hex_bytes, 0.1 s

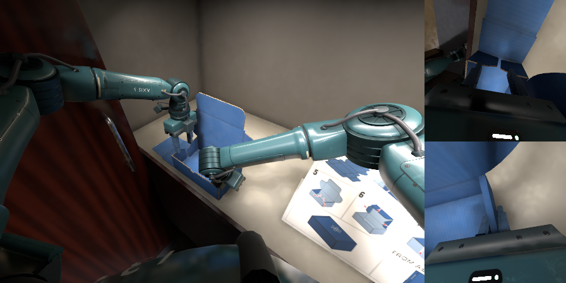R 70 484 335, 35 87 35, 75 -3 -66, 11. L -105 424 449, 0 100 -8, 59 7 81, 55. Base. Head 12 42. Camera 506, 0 67 74, 100 0 0

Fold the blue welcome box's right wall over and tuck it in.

8168027E07E07E980DFAA8008008008008008007E1800800800800800
